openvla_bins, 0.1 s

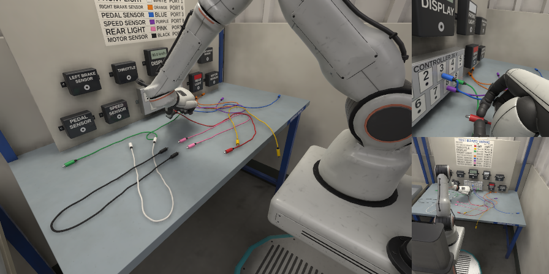R -138 -110 920, -24 48 84, 61 -60 52, 0, tips 24 52 155, 28 78 157, 9 64 89, -14 61 79, -31 59 72. Base. Camera 422, -2 -86 -52

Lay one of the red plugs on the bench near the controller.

133 135 125 119 119 129 0 128 130 127 129 126 127 128 128 128 128 128 128 128 128 128 128 128 128
